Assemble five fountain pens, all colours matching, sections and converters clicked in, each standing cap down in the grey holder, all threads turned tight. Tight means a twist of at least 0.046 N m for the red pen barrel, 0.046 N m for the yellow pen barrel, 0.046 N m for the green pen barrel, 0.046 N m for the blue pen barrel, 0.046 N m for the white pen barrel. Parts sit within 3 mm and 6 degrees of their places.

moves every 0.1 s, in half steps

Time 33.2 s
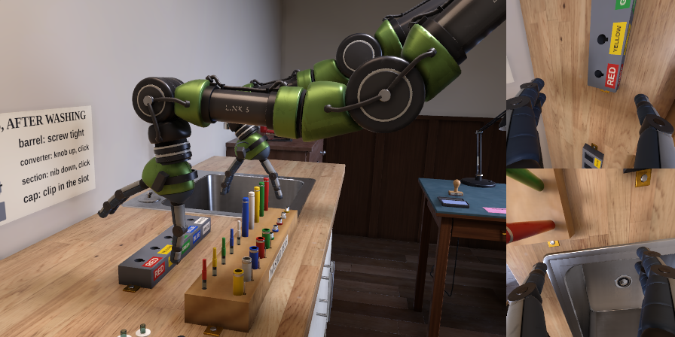C512 R502573529500600500404500529126t500425646i512574647m488574647e564487513 L454568433454588514584548475126t500575645i512426647m488426647e548505405

R506496499 L503498499
R506490499e494484501 L503492499
R506476499e494472501 L503478499e494474501
R507460497e497462501 L503460499e494458501
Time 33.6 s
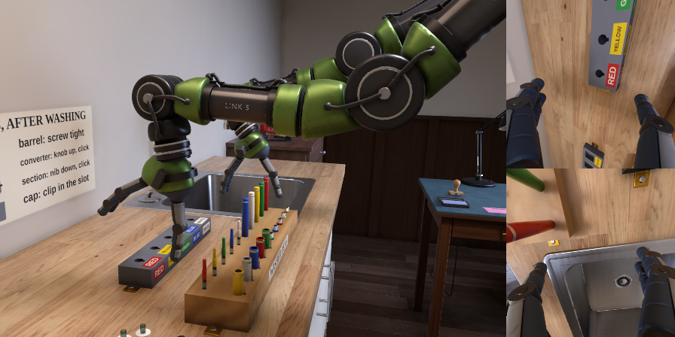C512 R502571529500600500404500529126t500425646i512574647m488574647e564486513 L454566433454588514584548475126t500575645i512426647m488426647e548504405

R508448498e497448501 L503450499e494446501
R508450498e494442501 L506452499e494444501
R508464498e493454503 L506466499e493458503
Re492468502
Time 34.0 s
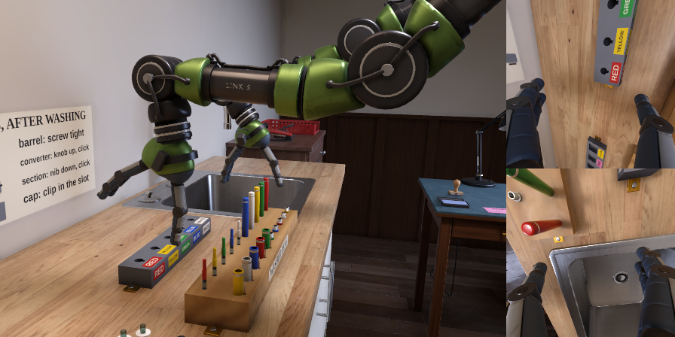C512 R502565529500600500404500529126t500425646i512574647m488574647e564479513 L454559433454588514584548475126t500575645i512426647m488426647e548497405

hold
L500498500
hold
hold
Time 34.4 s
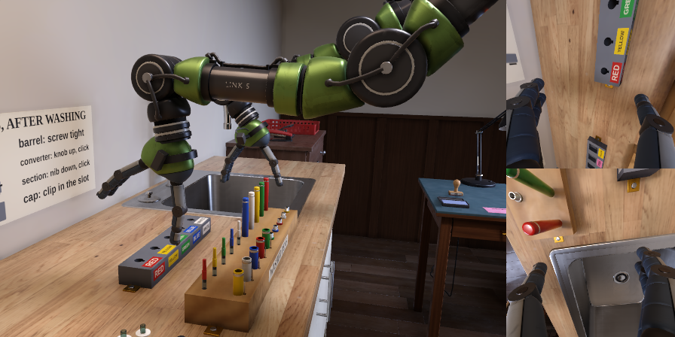C512 R502565529500600500404500529126t500425646i512574647m488574647e564478513 L454559433454588514584548475126t500575645i512426647m488426647e548496405

hold
R506496499501500503500 L500490500501500503500t500494500i500506500m500506500
R500500500502500508500 L493484503t500488500i500512500m500512500
R494502501503500514500 L482468506500504507500t500488500i500512500m500512500
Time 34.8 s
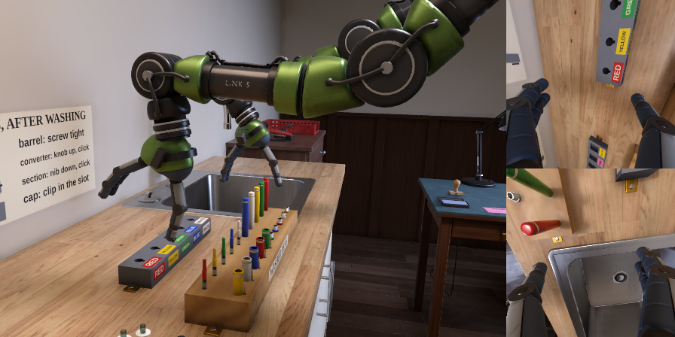C512 R501565529498600500404498529126t500425646i512574647m488574647e565479513 L453558434454587514584548475116t500567646i512434647m488434647e548496405

R491504504505500519500 L471454508501508510500t500489500i500511500m500511500
R485500505506500528500 L467440508500516514500t500489500i500511500m500511500
R484494507509500534500 L467434508501522517500t500489500i500511500m500511500
R485480505511502542500 L475434503497532520500t500489500i500511500m500511500
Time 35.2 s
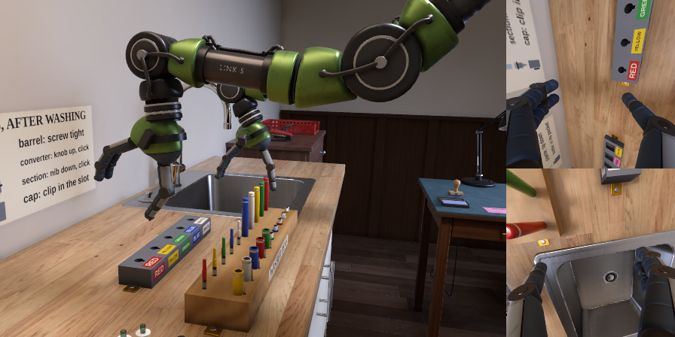C512 R498565530483598504406483528126t500425646i512574647m488574647e573489511 L448549435448584519577555468090t500554646i512447647m488447647e547495406

R491466506512502545500 L483440501495538520500t500489500i500511500m500511500
R499450509513502548500 L493448496491542518500t500489500i500511500m500511500
R507438511514504546500 L503456492489544517500t500489500i500511500m500511500
R520432517513506543500 L512462489486546515500t500489500i500512500m500512500
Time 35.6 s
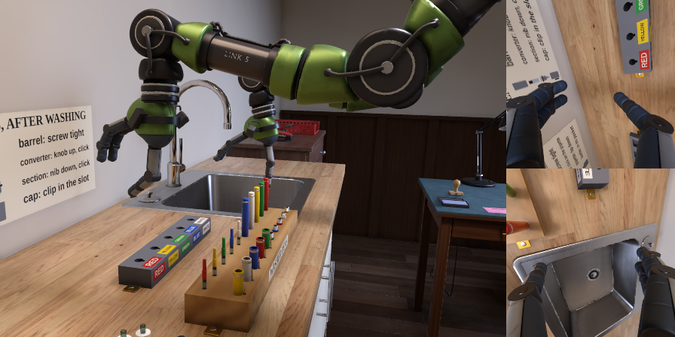C512 R497557532458590511414457528126t500425646i512574647m488574647e587503508 L446540435446579527561560449065t500542646i512460647m488460647e548496405

R532432525512508541500 L518466486484546514500t500488500i500512500m500512500
R547442534509510534500 L525472483483544513500t500488500i500512500m500512500
R562454541508512529500 L529476480481544512500t500488500i500512500m500512500
R585472546508514521500 L535480477480544509500t500487500i500513500m500513500
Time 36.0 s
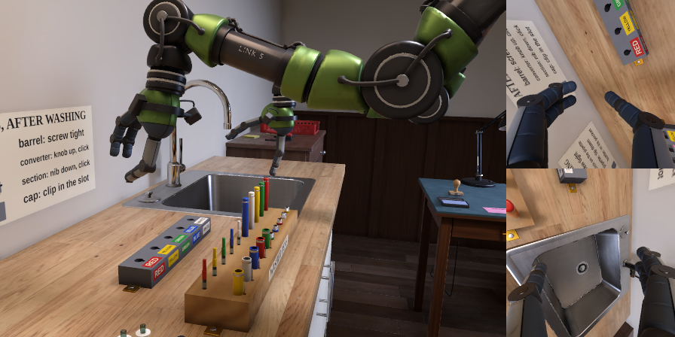C512 R504548538443580519426440529126t500425646i512574647m488574647e601511506 L450536432448579534541558430038t500528646i512473647m488473647e552500403

R607486548507518519500 L539482475479544508500t500495499i500504499m500504499
R624496544508520514500 L546486472478544505500t500483494i500513496m500513496
R632502537507520511500 L549488467476542504500t500496499i500503499m500503499
R637504529506518509500 L554490463475542503500t500483494i500513496m500513496
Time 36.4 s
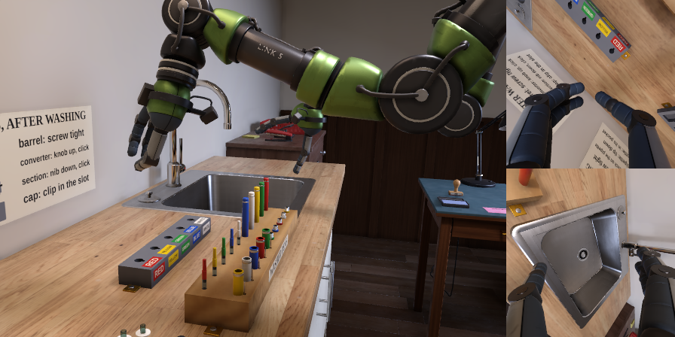C512 R523547545439574528434433534126t500425646i512574647m488574647e619518502 L457534428454581536520549415016t500516643i512483645m488483645e558505401

R638506520506518506500 L559492459473542502500t500504503i500499502m500499502
R639502511504518505500 L562496456472540499500t500494498i500505499m500505499
R639498504503518502500 L567498452471540498500t500508504i500495503m500495503
R640492495503518502500 L572502448468538494500
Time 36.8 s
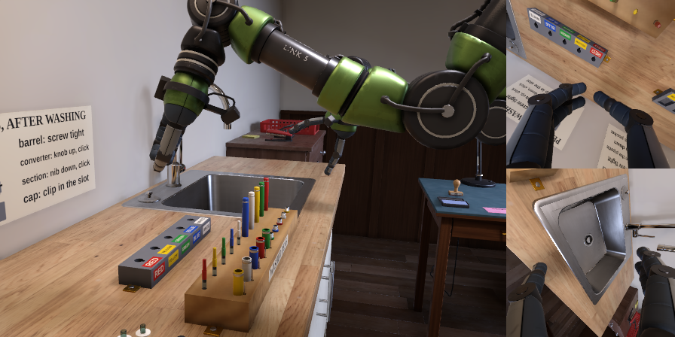C512 R546547547440572536440430539126t500425646i512574647m488574647e638521495 L467533421462587532499534406013t500514644i512485646m488485646e565509399

R637486488503516502500 L579504445468538492500
R627482482503516502500 L583506443469536490500
R610478481503514502500 L589510440468536487500
R589480482504512500500 L596514437467534484500t500501500
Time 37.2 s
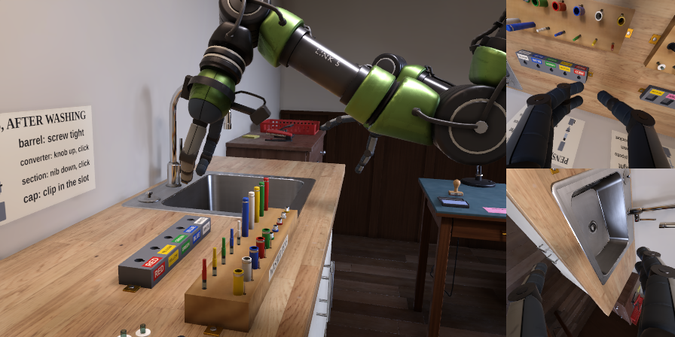C512 R566544545442570542444429543126t500425646i512574647m488574647e654520484 L481535411473594522481518403020t500519646i512482647m488482647e574514396

R565482486 L602520434467534482500
R544488490 L608526433468530480500
R530492493500504500500 L611530435470528477500
L609534443474522477500
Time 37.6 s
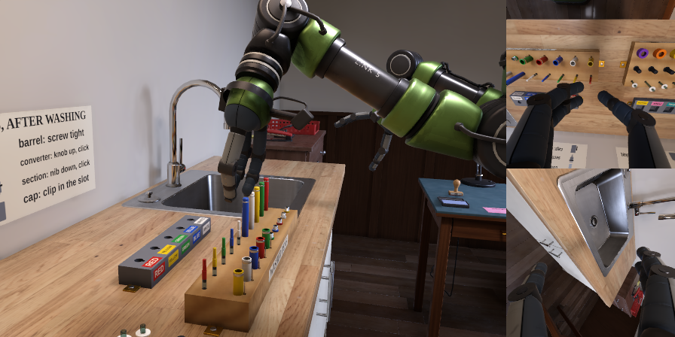C512 R573542544444570544445428543126t500425646i512574647m488574647e661518478 L498539400487599509465504406020t500519646i512482647m488482647e586518393

L599536451479518477500
R504498498 L583534462486512482500
L564530474491508485500
L543522484495504490500
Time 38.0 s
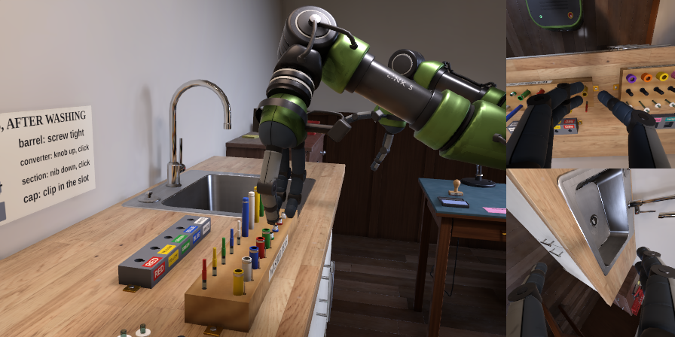C512 R574542543444570545446428544126t500425646i512574647m488574647e662517478 L512545394498600501459500409020t500519646i512482647m488482647e597520390

L527516491
L515508495498500496500
hold
hold
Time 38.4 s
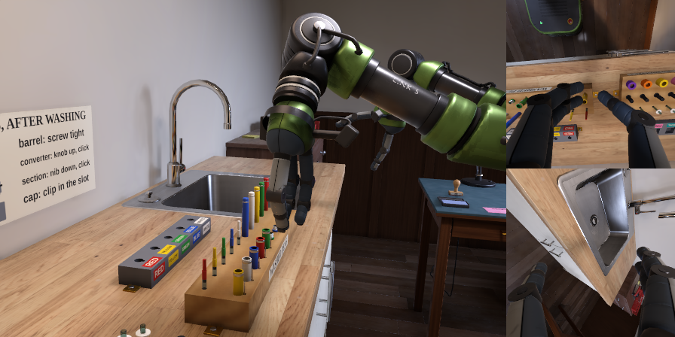C512 R574542543444570545446429544126t500425646i512574647m488574647e662517478 L514546393500600500459500409020t500519646i512482647m488482647e600521390

L503500499
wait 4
R504498500 L503498499
hold
hold
hold
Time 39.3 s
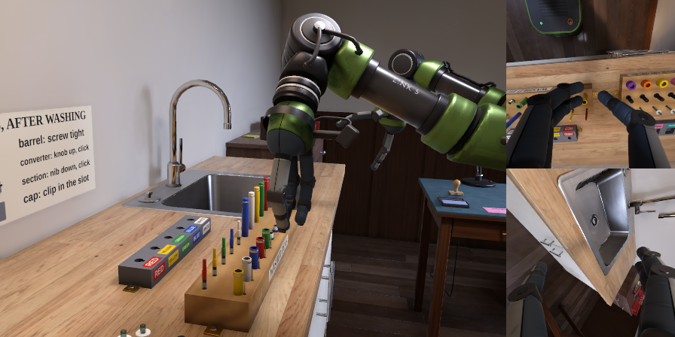C512 R574542543444570544446429544126t500425646i512574647m488574647e662517477 L514546393500600500459500409020t500519646i512482647m488482647e600521390

B500499500
B504493500
B510481500
B517467500
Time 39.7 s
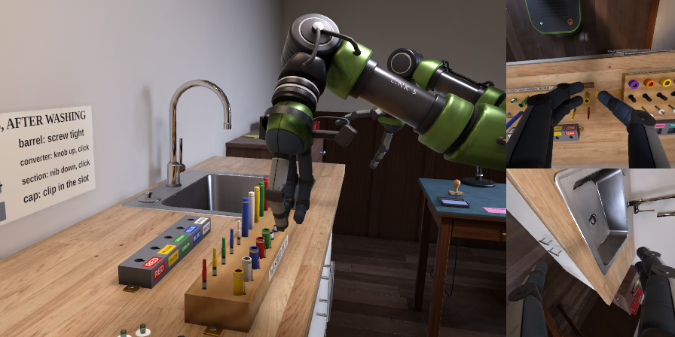C512 R574541547444569545446428543126t500425646i512574647m488574647e661517481 L514546396500600501459501409020t500519646i512482647m488482647e599521393

B522455500
B526447500
B527444499
B526445499
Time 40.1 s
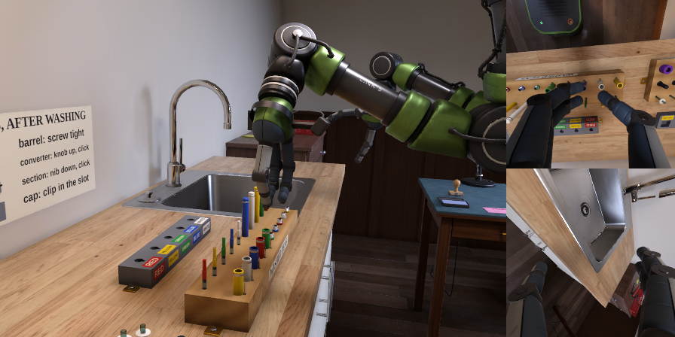C512 R569543574444570544446429544126t500425646i512574647m488574647e657517503 L509546423500600499459500409020t500519646i512482647m488482647e595521415

B524452500
B519462500
B513475500
B505488500
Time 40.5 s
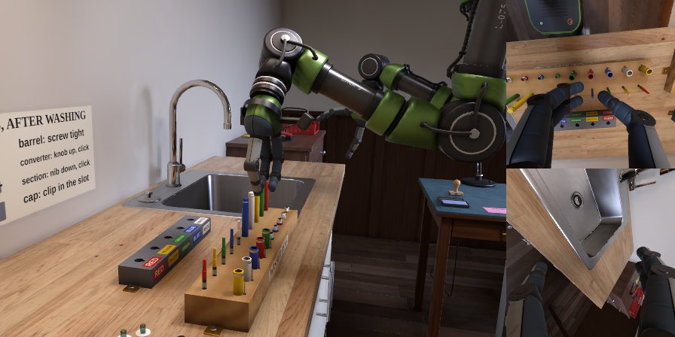C512 R567543589444570544446429544126t500425646i512574647m488574647e655517521 L506546439500600499459500409020t500519646i512482647m488482647e592521434

hold
R503496492502500501500
hold
hold
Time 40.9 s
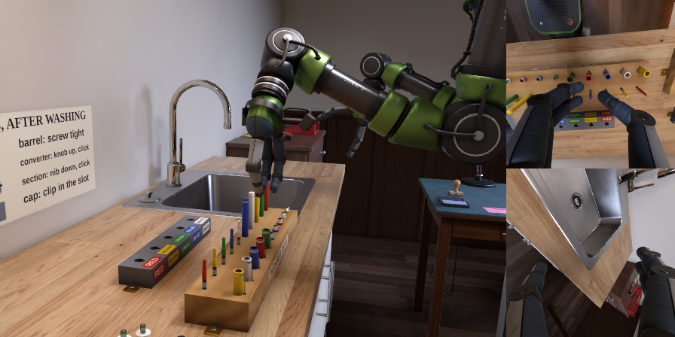C512 R567542587444570545446428544126t500425646i512574647m488574647e655517522 L507546437500600500459500409020t500519646i512482647m488482647e593521434

hold
hold
hold
hold
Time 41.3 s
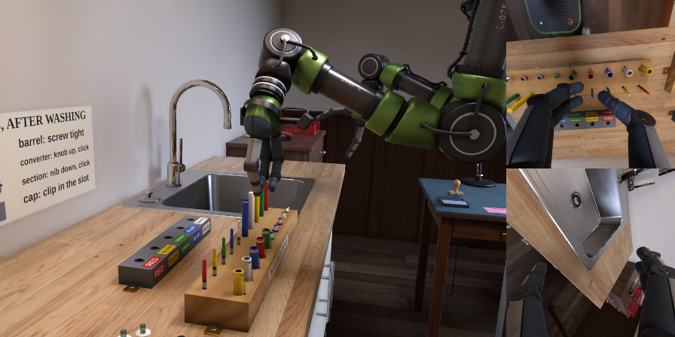C512 R567542589444570545446428544126t500425646i512574647m488574647e654517522 L506546438500600500459500409020t500519646i512482647m488482647e592521434

hold
hold
hold
hold
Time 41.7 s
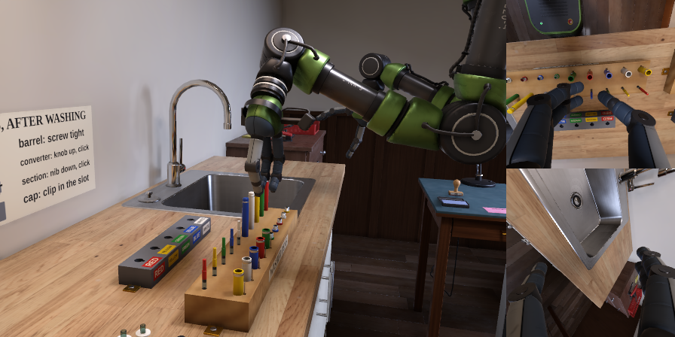C512 R567542588444570545446428544126t500425646i512574647m488574647e654517522 L507546438500600500459500409020t500519646i512482647m488482647e592521434

L502502501
L503508499
L503524499
L502542497
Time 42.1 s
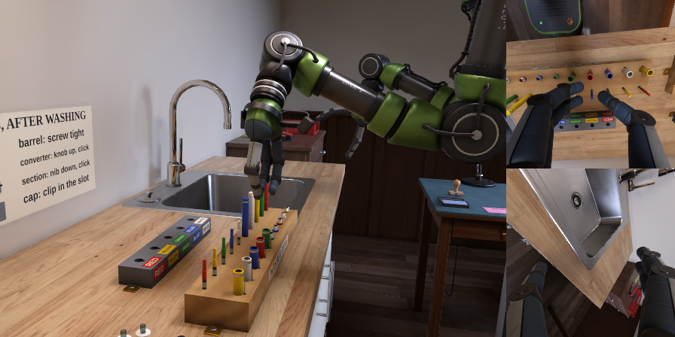C512 R567542588444570545446428544126t500425646i512574647m488574647e654517522 L507549438500600500459500409020t500519646i512482647m488482647e593521434

L500566496
L499584497
L499592497
L501588498
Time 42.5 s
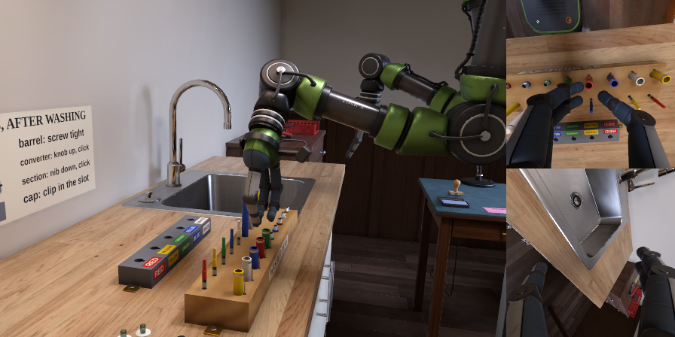C512 R567542588444570545446428544126t500425646i512574647m488574647e654517522 L506562437500600500459500409020t500519646i512482647m488482647e595521434

L501572498
L501556498
L501538498
L503524499
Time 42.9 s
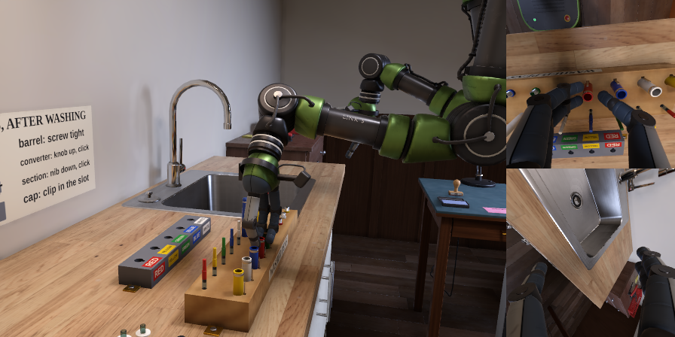C512 R567542588444570545446428544126t500425646i512574647m488574647e654517522 L506571437500600500459500409020t500519646i512482647m488482647e597521433

L503512499
hold
hold
hold
L502500501t500495500i500505500m500505500
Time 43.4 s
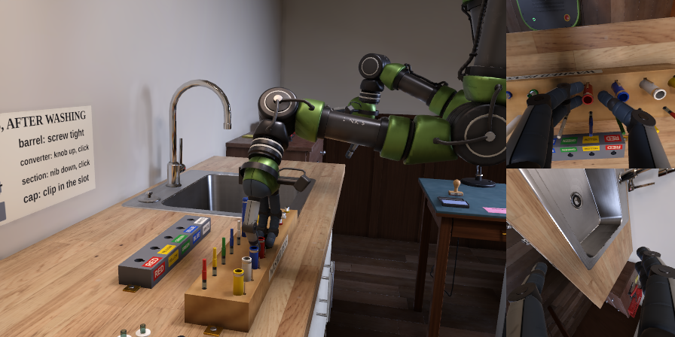C512 R567542588444570545446428544126t500425646i512574647m488574647e654517522 L506572437500600500459500409020t500519646i512482647m488482647e597521433

L501500503t500494500i500506500m500506500
hold
Lt500494500i500506500m500506500
Lt500494500i500506500m500506500
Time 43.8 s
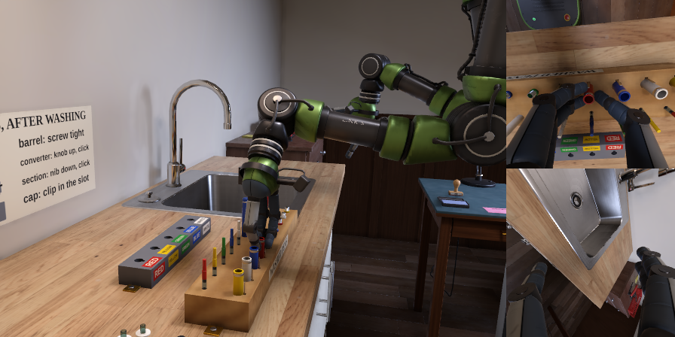C512 R567542588444570545446428544126t500425646i512574647m488574647e654517522 L506573438500600500459500409008t500513646i512488647m488488647e597521433

Lt500499500i500506500m500506500
Lt500497499i500503499m500502499
L503498499t500493496i500505497m500504497
L503492499t500491496i500505497m500504497
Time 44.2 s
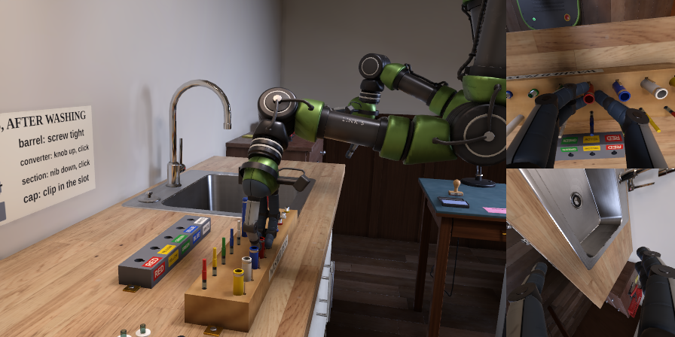C512 R567542588444570545446428544126t500425646i512574647m488574647e654517522 L506572438500600500459500409006t500512646i512489647m488490647e597521433

L503482499
L503464499t500492497i500507497m500506498
L500448500
L496428500502500504500
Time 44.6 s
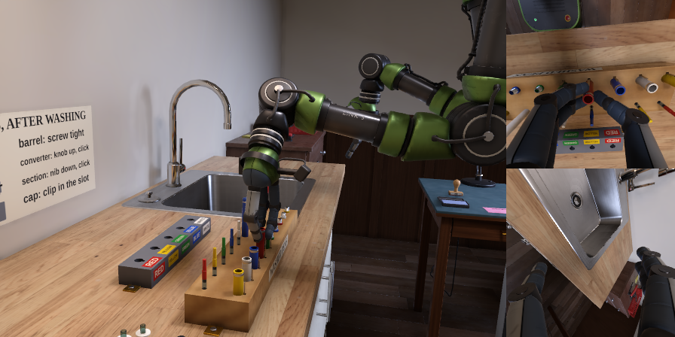C512 R567542588444570545446428544126t500425646i512574647m488574647e654517522 L506567438500600500459500409005t500511645i512489647m488490647e597521433

L486416500504500505500
L471416501506500506500
L457426501505500508500
L437442503506500509500
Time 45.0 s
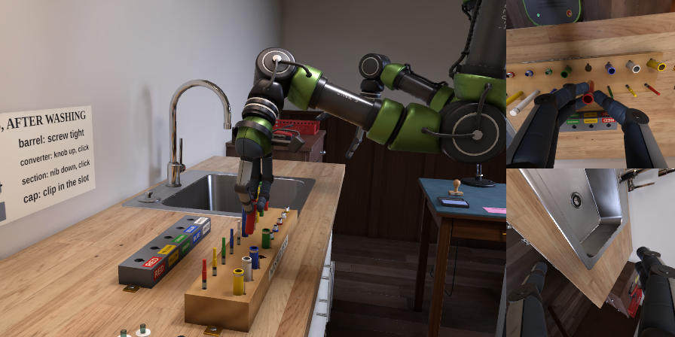C512 R567542588444570545446428544126t500425646i512574647m488574647e654517522 L501554438496600503459501409005t500511645i512489647m488490647e592521434

L417458505507500511500
L394478507509500512500
L380496508509502515500
L374514506511502516500
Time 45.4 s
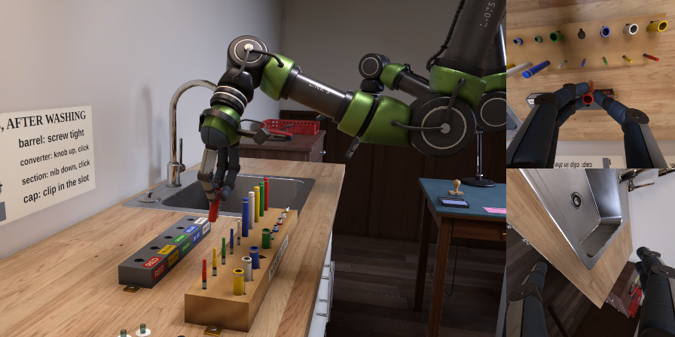C512 R567542588444570545446428544126t500425646i512574647m488574647e654517522 L483551439490599507458502409005t500511645i512489647m488490647e580518436

L375530507513502517500
L383544507511500516500
L394552507509500515500
L419556506506500513500
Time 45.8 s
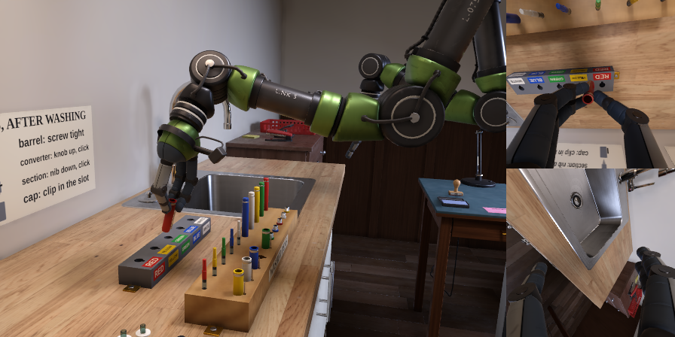C512 R567542588444570545446428544126t500425646i512574647m488574647e655517522 L464558441482597513457504410005t500511645i512489647m488490647e567514437

L444554503505500510500
L470546503
L487532502
L497518501
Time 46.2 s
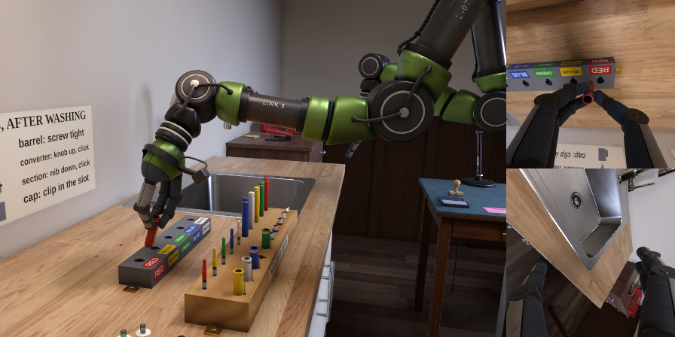C512 R567542588444570545446428544126t500425646i512574647m488574647e655517522 L458565441479597515457505410005t500511645i512489647m488490647e563513437

hold
hold
hold
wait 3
L497500493
